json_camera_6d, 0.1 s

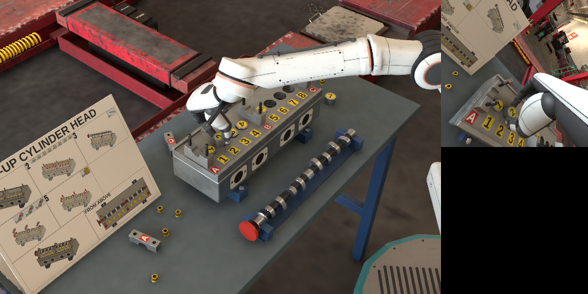R -6 -32 1525, 27 59 76, -72 -39 57, 15, tips 21 40 177, 22 90 178, 10 64 89, -14 61 79, -31 59 72. Base. Camera 1178, 0 -73 -68
{"arm": {"position": [-0.006, -0.032, 1.525], "rotation": [-0.634, 0.702, -0.324, -0.725, -0.392, 0.567], "gripper": 0.015, "thumb": [0.021, 0.040, 0.177], "index": [0.022, 0.090, 0.178], "middle": [0.010, 0.064, 0.089], "ring": [-0.014, 0.061, 0.079], "little": [-0.031, 0.059, 0.072]}, "base": [0.000, 0.000, 0.000]}

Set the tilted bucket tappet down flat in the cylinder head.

{"arm": {"position": [-0.004, -0.027, 1.525], "rotation": [-0.651, 0.694, -0.308, -0.728, -0.457, 0.511], "gripper": 0.000, "thumb": [0.023, 0.061, 0.171], "index": [0.025, 0.070, 0.172], "middle": [0.009, 0.064, 0.089], "ring": [-0.014, 0.061, 0.079], "little": [-0.031, 0.059, 0.072]}, "base": [0.000, 0.000, 0.000]}
